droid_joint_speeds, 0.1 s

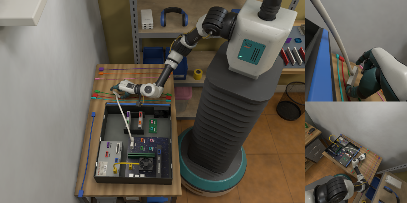R joints -24 31 79 -52 -68 122, 240 -603 40, 13 -61 -79, 12 -78 62, 40, tips 15 9 124, 15 85 125, 6 43 75, -10 40 66, -21 39 59. Torso joints 446. Base. Camera 946 29 1215, -52 -29 -81, -49 87 0

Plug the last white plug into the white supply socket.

[0.05, 0.01, -0.03, 0.08, -0.04, -0.09, 0.57, 0.000, 0.000, 0.000, 0.000, 0.000, 0.000, 0.000, 0.000, 0.000, 0.000, 0.000, 0.000, 0.000, 0.000, 0.000, 0.000, 0.000, 0.000, 0.00]
